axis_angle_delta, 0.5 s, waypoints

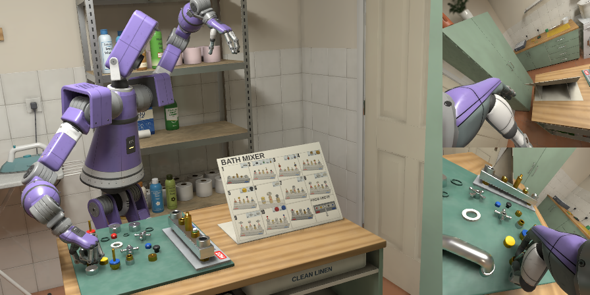R 337 -529 21, 0 0 -100, 88 47 0, 3, tips 18 33 107, 18 57 108, 7 44 67, -10 41 59. L 348 279 616, 0 0 -100, -100 0 0, 96, tips 15 12 123, 21 -106 124, 4 -106 125, -13 -107 122. Base. Camera 1454 -1400 704, -55 80 -24, 83 55 -7

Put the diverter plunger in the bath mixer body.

right position: 2.2 4.5 3.8; rotation: -0.08 -0.35 0.93 1.5; gripper: 0.0; thumb: 0.0 0.6 -0.3; index: 0.1 -0.7 -0.3; middle: 0.0 0.0 -0.4; ring: 0.0 0.1 -0.2
left position: 0.0 0.0 0.0
base: 0.0 0.0 0.0
